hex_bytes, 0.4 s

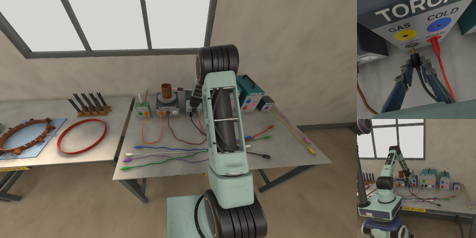R 95 638 667, -3 91 42, 100 0 6, 20. Base. Head -4 46. Camera 1481, 0 72 69, 100 0 0

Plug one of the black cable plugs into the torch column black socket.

8AB804850800800800FFF800800800800800
